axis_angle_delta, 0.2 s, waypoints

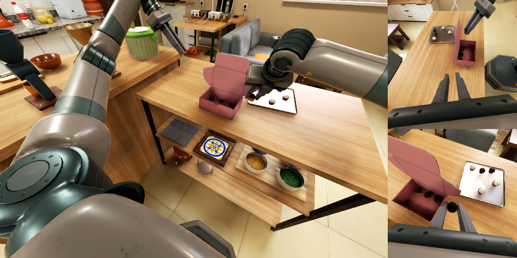R 669 108 107, 49 23 -84, 35 -93 -5, 32. L 678 470 214, 20 -58 -79, -94 -33 0, 20. Base. Camera 122 45 441, 57 37 -74, 54 -84 0

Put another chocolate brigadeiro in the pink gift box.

right position: -1.7 6.4 0.5; rotation: 0.11 0.05 -0.99 8.0; gripper: 3.0
left position: 0.0 0.0 0.0
base: 0.0 0.0 0.0
